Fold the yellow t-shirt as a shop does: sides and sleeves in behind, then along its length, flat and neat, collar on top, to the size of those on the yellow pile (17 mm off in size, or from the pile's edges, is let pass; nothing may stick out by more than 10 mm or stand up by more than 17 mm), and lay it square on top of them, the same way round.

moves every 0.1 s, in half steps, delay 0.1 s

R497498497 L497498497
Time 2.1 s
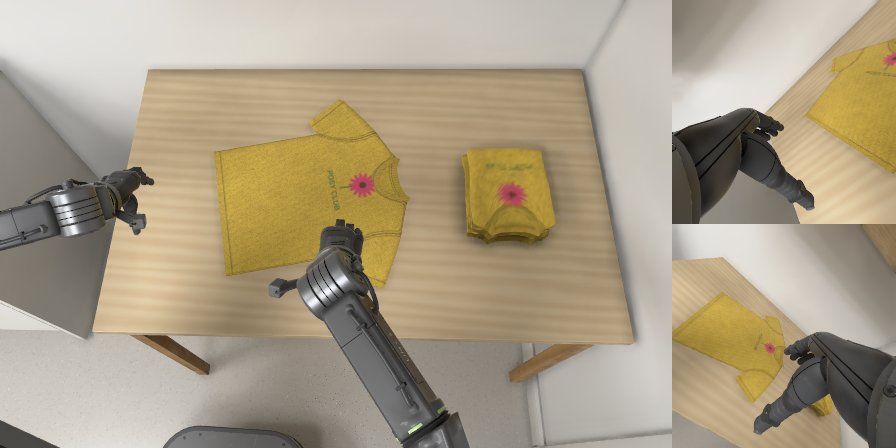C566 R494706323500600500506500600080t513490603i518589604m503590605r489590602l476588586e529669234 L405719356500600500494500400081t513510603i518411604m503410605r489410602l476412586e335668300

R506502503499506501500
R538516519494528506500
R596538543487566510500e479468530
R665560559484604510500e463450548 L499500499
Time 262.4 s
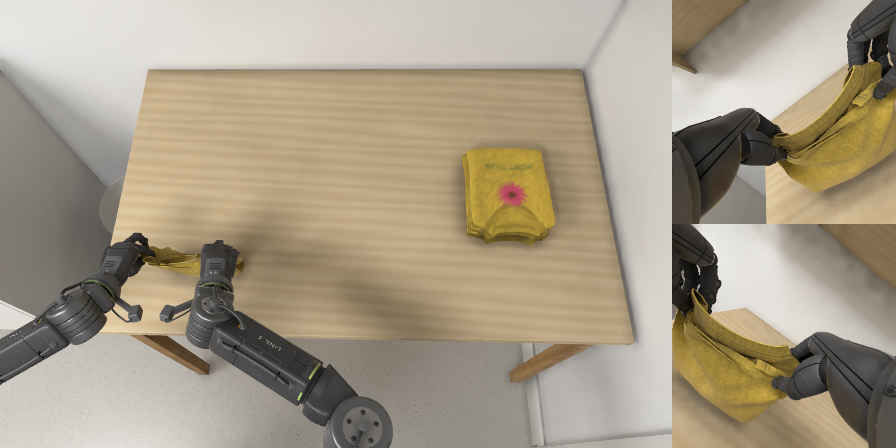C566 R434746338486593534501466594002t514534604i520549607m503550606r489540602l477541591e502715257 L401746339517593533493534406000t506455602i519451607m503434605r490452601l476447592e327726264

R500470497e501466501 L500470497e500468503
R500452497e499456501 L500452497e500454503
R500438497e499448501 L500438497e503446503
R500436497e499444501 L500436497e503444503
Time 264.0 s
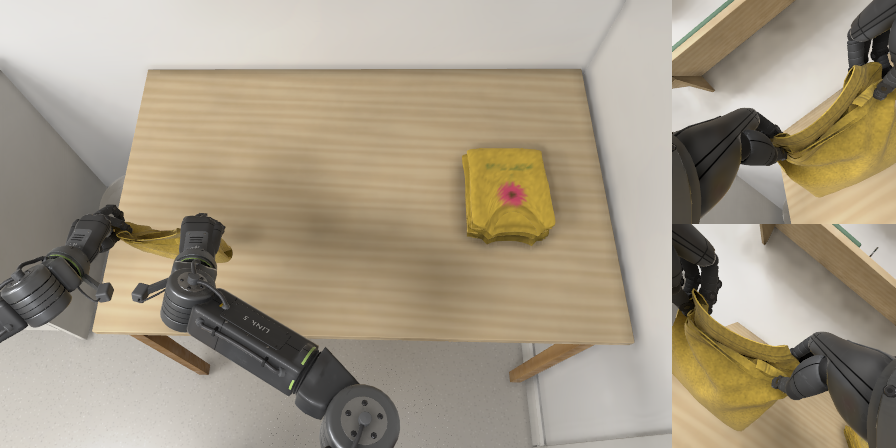C566 R434714338486593534501466594002t514534604i520549607m503550606r489540602l477541591e503683257 L401714339517593533493534406000t505455602i519451607m503434605r490452601l476447592e327694265

hold
hold
hold
hold
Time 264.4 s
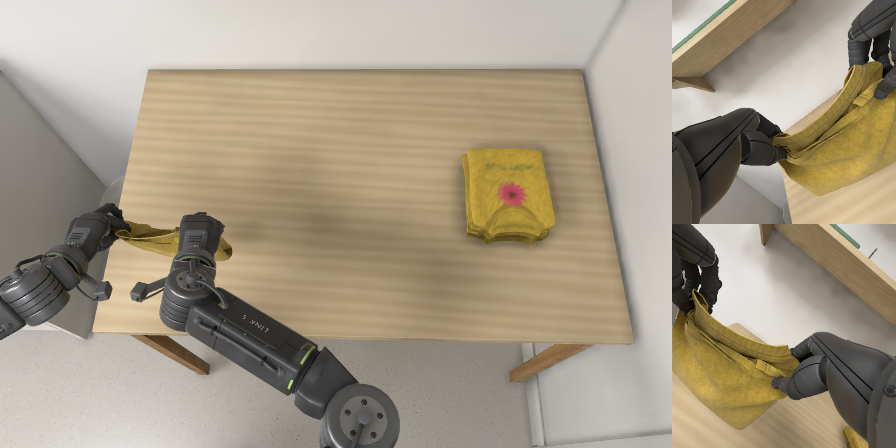C566 R434714338486593534501466594002t514534604i520549607m503550606r489540602l477541591e503683257 L401714340517593533493534406000t505455602i519451607m503434605r490452601l476447592e327694265

hold
hold
hold
hold
hold
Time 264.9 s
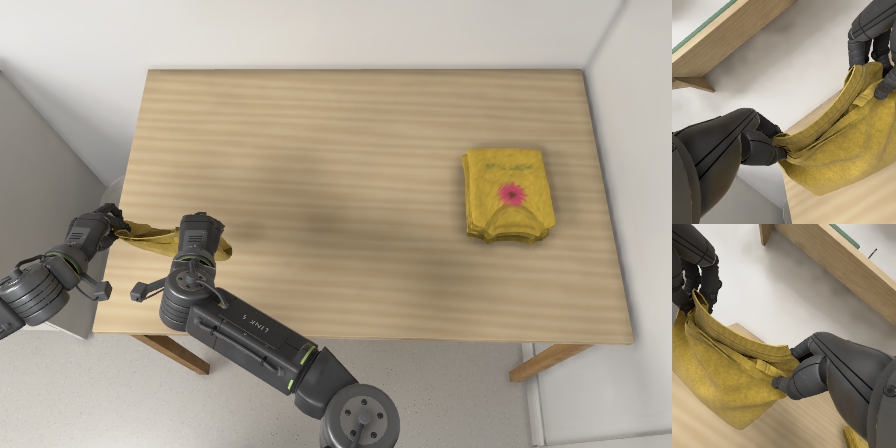C566 R434714338486593534501466594002t514534604i520549607m503550606r489540602l477541591e503682257 L401714340517593533493534406000t505455602i519451607m503434605r490452601l476447592e327694265

hold
hold
B502497499
B507491497
B512483495
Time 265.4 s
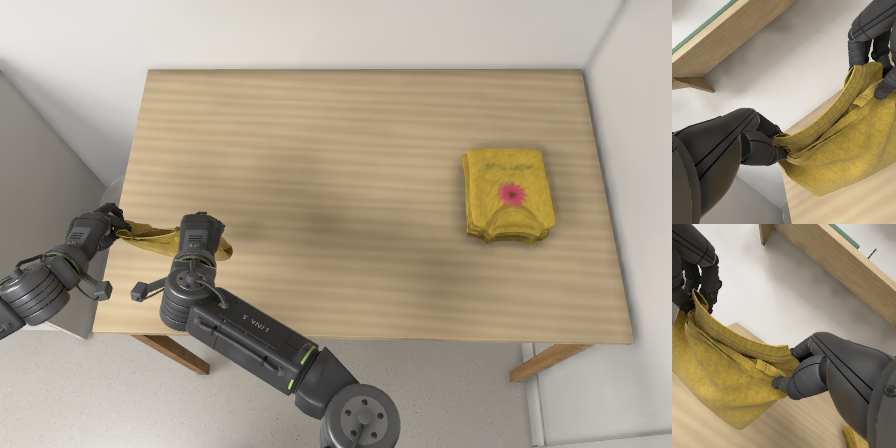C566 R436713339487593534501465594002t514534604i520549607m503550606r489540602l477541591e504682258 L402714340517593533493534406000t505455602i519451607m503434605r490452601l476447592e329694266

R508502503 B517477493
B522471491
B526465489
B529459488
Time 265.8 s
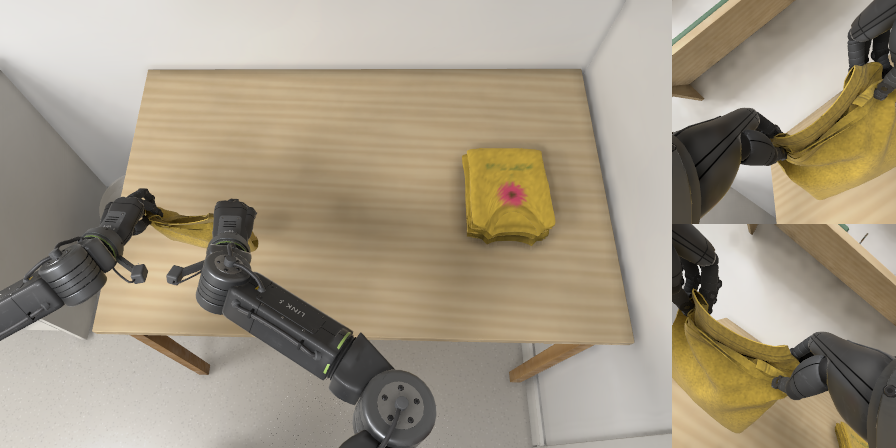C566 R453714347487593535504466594002t514534604i520549607m503550606r489540602l477541591e519683263 L420714349518593532490534406000t505455602i519451607m503434605r490452601l476447592e344694276

B532455486
B535451485
B538447484
B540445483
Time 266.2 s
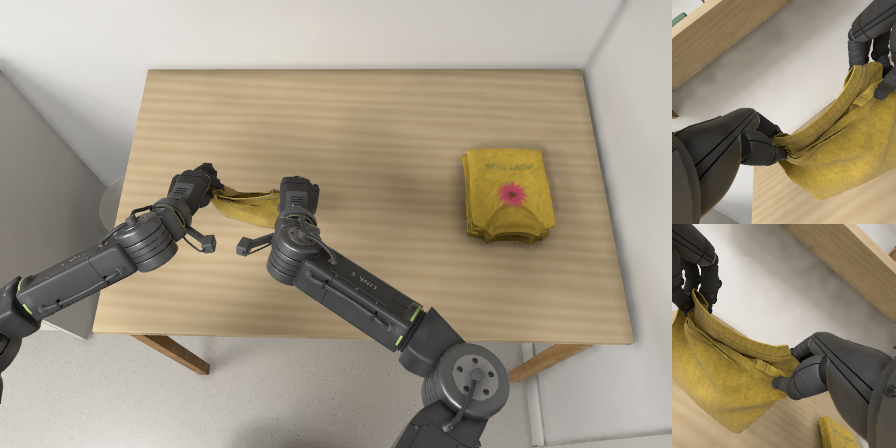C566 R482714358489593535508466594002t514534604i520549607m503550606r489540602l477541591e545682272 L449714362519593531486534407000t505455602i519451607m503434605r490452601l476447592e370694293

B541443482
L501498496 B541442482
B541442482
B541443483
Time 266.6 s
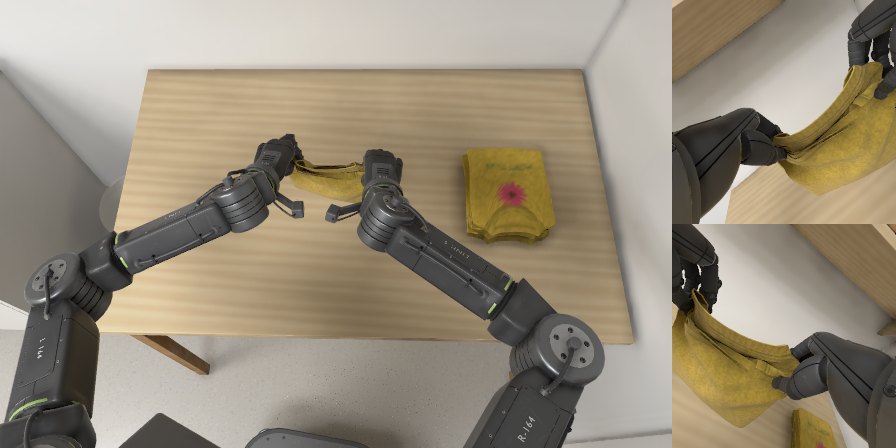C566 R518714370491593536513466593002t513534604i520549607m503550606r489540602l477541591e575682280 L485714376521593530481534408000t505455602i519451607m503434605r490452601l476447592e402694310

B540445483
B538447484
B536450485
B533455486
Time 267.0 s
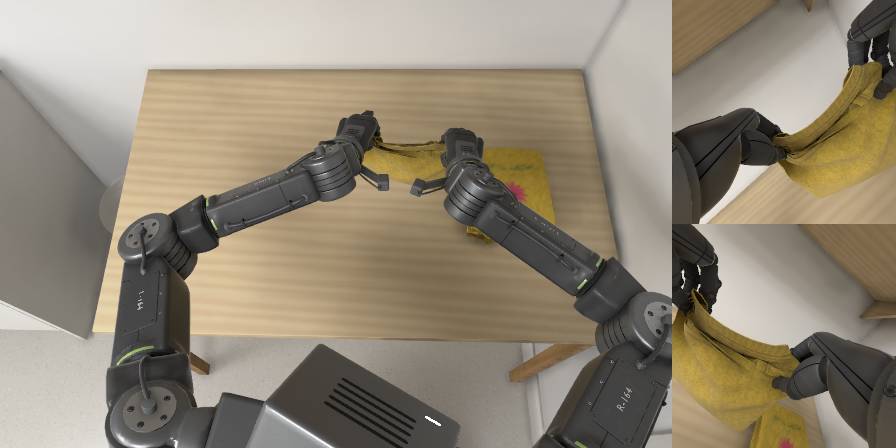C566 R552714380492593536518466592002t513534604i520549607m503550606r489540602l477541591e604682287 L519714387522593529477534409000t506454601i519451607m503434605r490452601l476447592e432694326

B530459487
B526464489
B522470491
B517477493
